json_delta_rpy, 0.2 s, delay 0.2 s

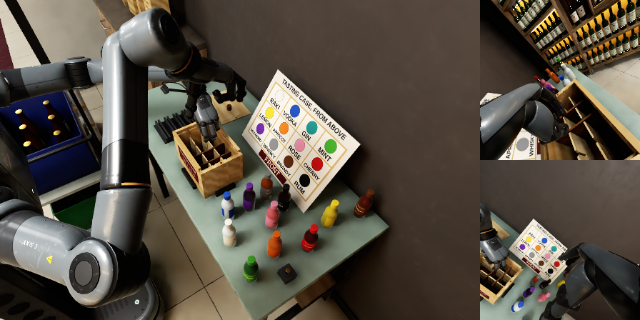R 559 -237 472, 0 0 -100, 100 0 0, 96, tips 17 -13 122, 29 106 123, 6 107 125, -13 40 67. L 619 -42 173, 0 -6 -100, 6 100 -6, 13, tips 17 -32 123, 25 -62 124, 6 -61 124, -13 -41 63. Base. Camera 314 -704 911, 35 53 -77, 83 -56 -1

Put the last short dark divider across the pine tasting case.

{"left": {"position": {"x": 9.5, "y": 25.7, "z": 4.3}, "rotation": {"roll": 0.8, "pitch": 0.1, "yaw": 8.5}}}
